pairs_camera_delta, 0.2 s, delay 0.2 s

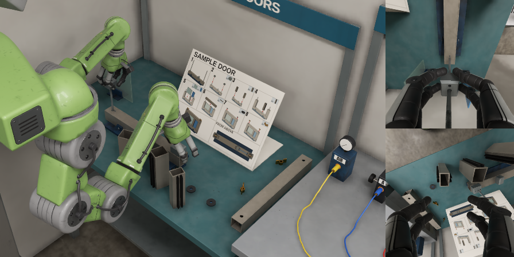R -33 56 1665, 18 54 82, -50 -67 55, 70, tips 18 -43 147, 18 43 146, -18 43 147, -18 -43 146. L -295 -169 2012, -17 65 74, -67 48 -57, 9, tips 18 12 145, 18 -13 145, -18 -24 147, -18 24 147. Base. Camera 2121, 1 -77 -64

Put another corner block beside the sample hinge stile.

R: position x=+0 y=+0 z=+0 thumb thumb_x=+0 thumb_y=+0 thumb_z=-1 index index_x=+0 index_y=+0 index_z=+0 middle middle_x=+0 middle_y=+0 middle_z=-1 ring ring_x=+0 ring_y=+0 ring_z=+0 | L: position x=+0 y=+66 z=+56 rotation rx=+0.1 ry=+0.4 rz=+0.2 grip=-9 thumb thumb_x=+0 thumb_y=-10 thumb_z=-5 index index_x=+0 index_y=+14 index_z=-6 middle middle_x=+0 middle_y=+25 middle_z=-10 ring ring_x=+0 ring_y=-25 ring_z=-9 | base forward=+0 left=+0 turn_left=+0.0
